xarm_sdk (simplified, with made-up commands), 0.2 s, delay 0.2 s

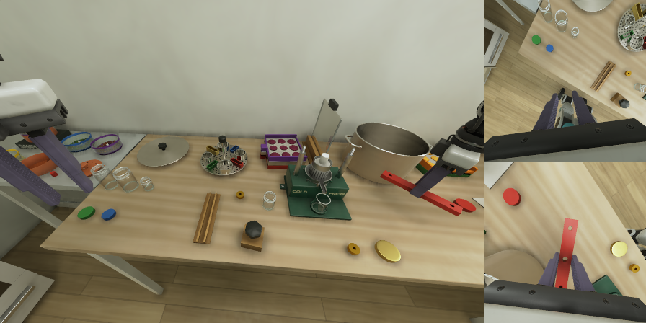R 473 -545 107, 0 0 -100, -63 78 0, 30. L 333 303 277, 0 0 -100, 58 -82 0, 36. Base. Head 0 41. Camera 154 0 501, 75 0 -66, 0 -100 0
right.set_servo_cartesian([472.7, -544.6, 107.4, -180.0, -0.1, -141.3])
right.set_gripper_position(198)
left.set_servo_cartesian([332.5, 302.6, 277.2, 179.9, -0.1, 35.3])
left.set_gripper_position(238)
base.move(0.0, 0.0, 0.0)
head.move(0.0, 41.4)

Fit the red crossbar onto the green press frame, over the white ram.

right.set_servo_cartesian([471.3, -545.7, 108.2, -180.0, 0.1, -141.3])
right.set_gripper_position(143)
left.set_servo_cartesian([332.6, 301.6, 277.2, 179.9, -0.1, 35.1])
base.move(0.0, 0.0, 3.5)
